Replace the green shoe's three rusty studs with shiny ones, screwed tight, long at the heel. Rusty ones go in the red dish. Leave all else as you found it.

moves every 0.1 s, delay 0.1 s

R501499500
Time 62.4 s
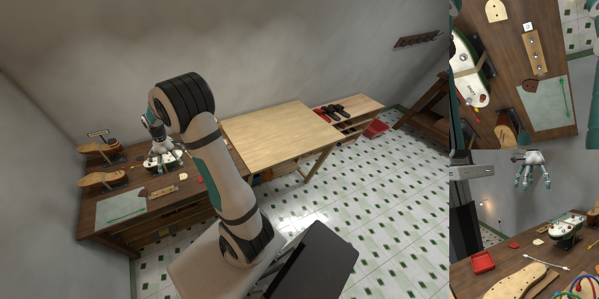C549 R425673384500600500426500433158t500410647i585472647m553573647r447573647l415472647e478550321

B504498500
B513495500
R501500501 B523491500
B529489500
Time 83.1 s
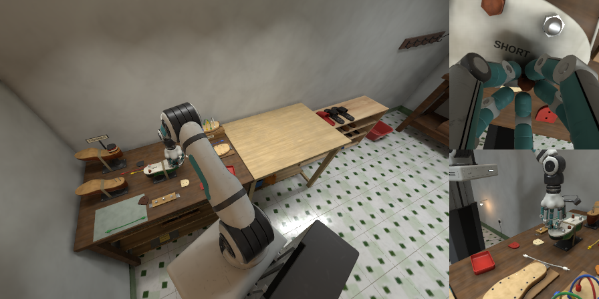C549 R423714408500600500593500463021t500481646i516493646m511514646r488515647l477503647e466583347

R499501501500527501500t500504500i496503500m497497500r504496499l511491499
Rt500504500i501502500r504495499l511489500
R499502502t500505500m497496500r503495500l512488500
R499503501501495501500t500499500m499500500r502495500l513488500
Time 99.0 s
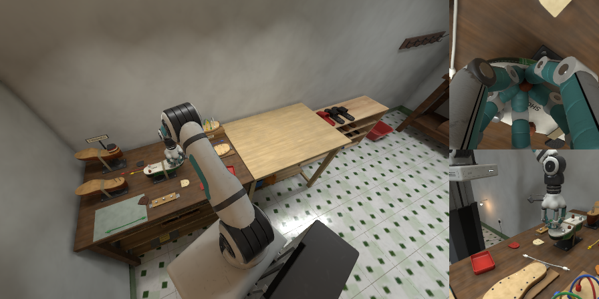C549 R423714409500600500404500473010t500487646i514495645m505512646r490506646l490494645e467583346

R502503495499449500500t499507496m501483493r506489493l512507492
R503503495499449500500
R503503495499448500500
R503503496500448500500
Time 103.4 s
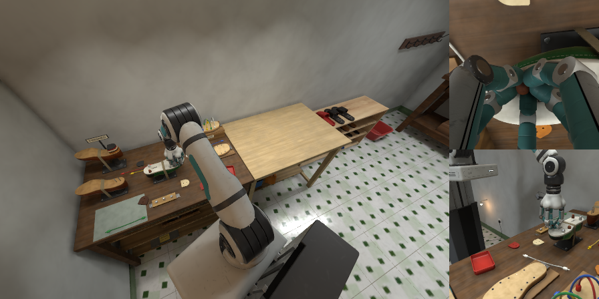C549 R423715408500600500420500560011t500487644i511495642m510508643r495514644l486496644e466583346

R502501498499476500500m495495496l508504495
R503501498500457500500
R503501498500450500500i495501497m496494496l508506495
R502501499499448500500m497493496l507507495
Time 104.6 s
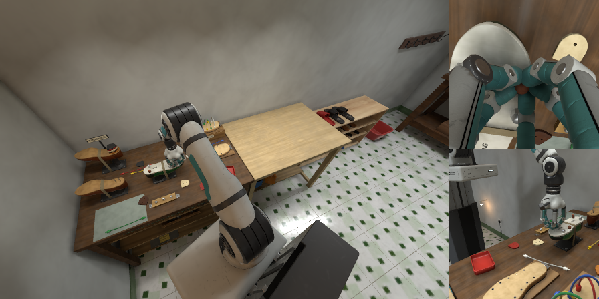C549 R423715408500600500490500400010t500486644i510494642m510506643r494513644l485495644e466583346

R500501497500450500500
R500501497499468500500
R501501497499488500500i494504496r501492496l506508496
hold
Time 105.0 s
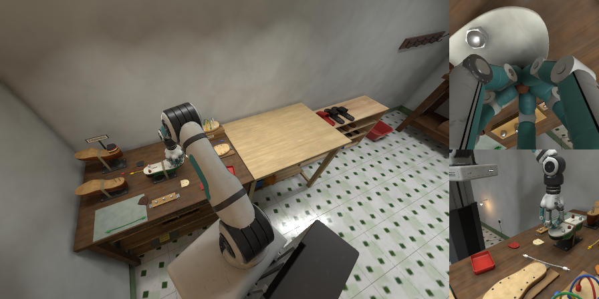C549 R423715408500600499538499407010t500486644i511493642m511506643r495512644l485496644e466583346

hold
R500498497
R501493497m498496497r500492496l507506495
R504480497
R511468497500502500500m492498497r500493497l508503496
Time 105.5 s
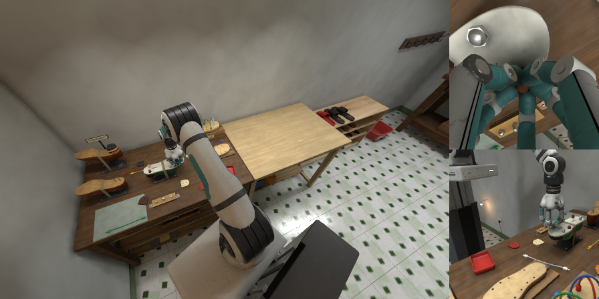C549 R424713408500600499538499408008t500486644i509493641m510505642r495510643l486500643e468580345

R528474496500505500500t500504498i499504499r502494497l508498497
R545488497500507500500m493497497l507499497
R542498498500506500500t500497504i508500506m500505504r496503505l496497504
R521501499t500499503i506500505m499502503r497502504l497499504
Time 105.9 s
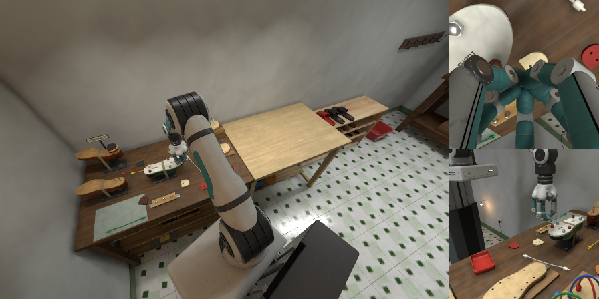C549 R437704407500600500531500405006t500487643i509495641m508508644r496508642l490497643e476570344

Rt500501502i504500504m498500502r498501503l499500503
Rt500504501i499501502m497497501r502497501l503501501
Rt500505500i497501501m497496500l504501500
Rt500505500i496501500m496495500r503496500l505502500
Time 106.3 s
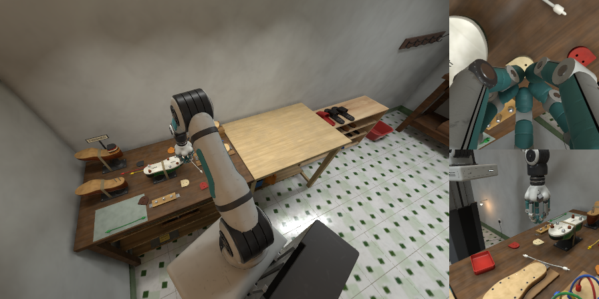C549 R440705407500600499530499405007t500488647i514495647m507509647r493509647l488496647e476570344

Rt500506499i495502499m495494501r505494501l506502499
R501499499500506500500t500498499i499500499m498499501r501500500l500500499
R499499500500522500500t500494499i503499499m503505497r497504497l496498498
R497499500501537500500t500490499i506498499m505509496r495507496l493497498
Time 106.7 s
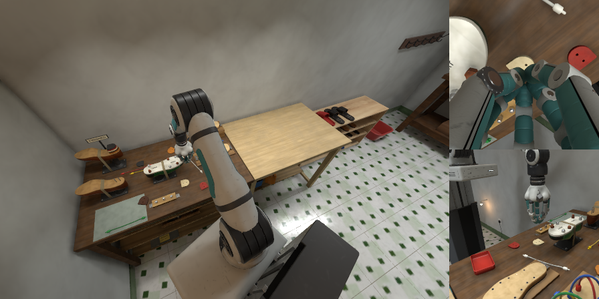C549 R440705406500600499521499402005t500489647i513496647m506508650r493509650l488496648e476570344

R496499500501543500500t500489500i509498500m507511497r493510498l490497499
R496499500500544500500t500490500i509497500m507510499r493510500l490497500
R496499500500544500500
R495500500500544500500
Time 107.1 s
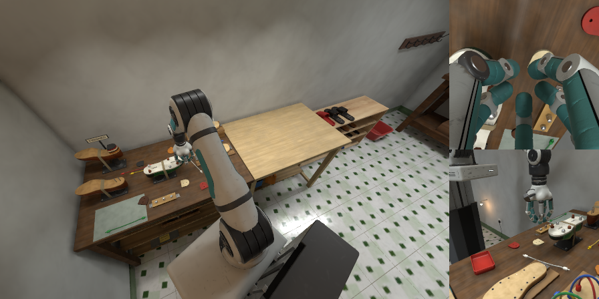C549 R438705407500600500458500409030t500476647i521493646m513518646r486518646l478493646e475571344

R495500500500544500500
R495499500500544500500
R495499500500543501500i501500500
R495499500500543501500
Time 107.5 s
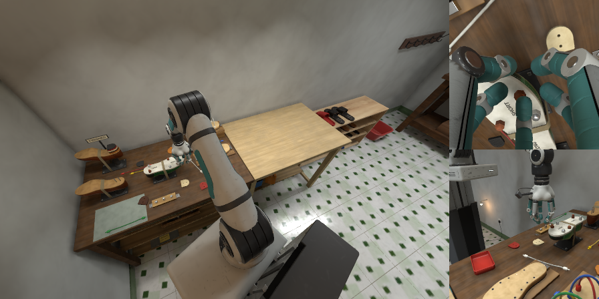C549 R435705407500600500410500456034t500475647i524492646m515520646r485521646l476492646e474572344

R495499500500544500500
R495499500500544500500
R495499500500544500500
R495499501500543500500
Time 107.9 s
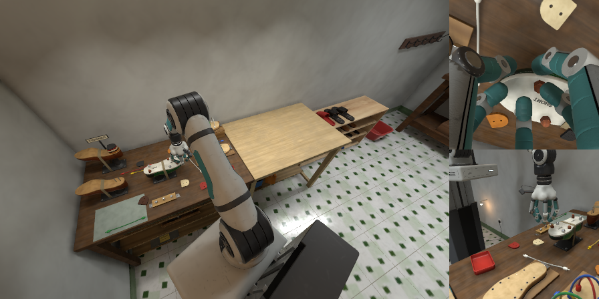C549 R432705407500600500402500521034t500475647i524492646m515520646r485521647l476492646e472573344

R495499501500543500500
R495499500500544500500
R495500500500544500500
R495500500500544500500
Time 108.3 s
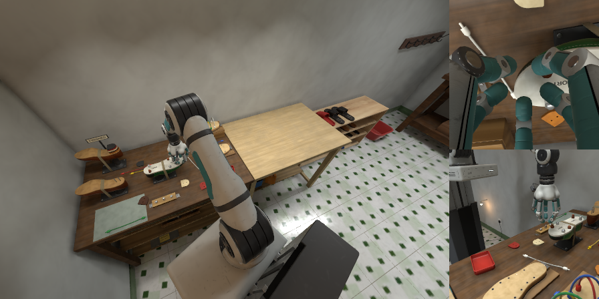C549 R430705408500600500437500577034t500475647i524492646m515520646r485521647l476492646e471574344

R496500500500544501500
R496499500500543501500
R495500500500543500500
R495501500500544500500
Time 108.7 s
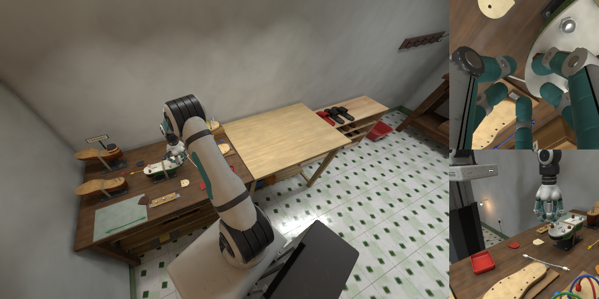C549 R427705408500600500498500600034t500475647i524492646m515520646r485521647l476492646e470575344

R495501501500544500500
R496501500500544500500
R497502500500544500500
R497503500500544500500
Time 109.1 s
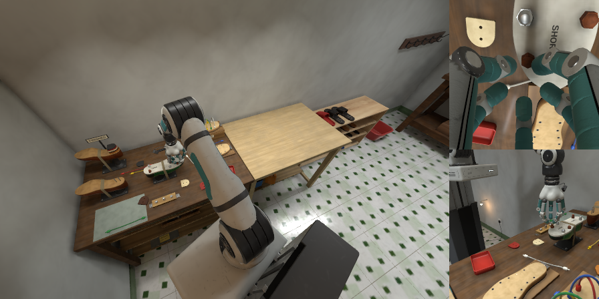C549 R425706408500600500561500579034t500475647i524492646m515520646r485521647l476492646e469577344

R497504500500544500500
R498504500501544500500
R499504499501544500500
R500504499500544501500
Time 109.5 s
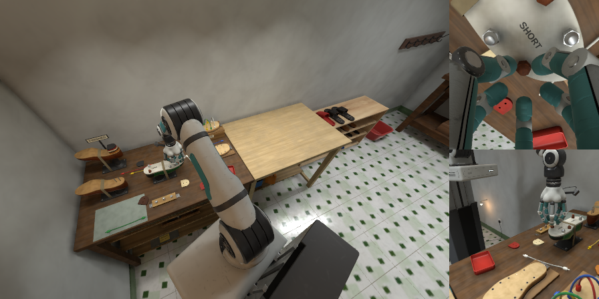C549 R423708409500600500597500523034t500475647i524492646m515520646r485521647l476492646e468579345

R501503500500545501500
R501502500500545500500
R501502500500544500500
R501502499500539500500
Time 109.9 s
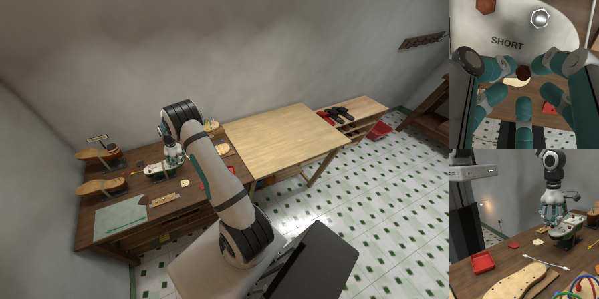C549 R423710408500600500590500456034t500475647i524492646m515520646r485521647l476492646e467580345

R501501499500522500500
hold
hold
R501505500
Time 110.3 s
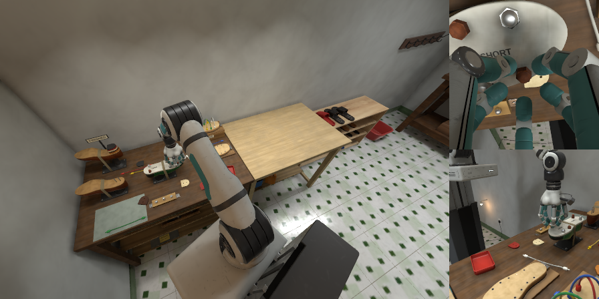C549 R423711408500600500574500433034t500475647i524492646m515520646r485521647l476492646e467580345

R501510500t500504500i497501500m498497500r503497500l503501500
R501508500t500505500i496501500r503496500l504501500
Rt500505500i496501500m498497500r503496500
Rt500505500i496501500m498497500r503496500l504502500
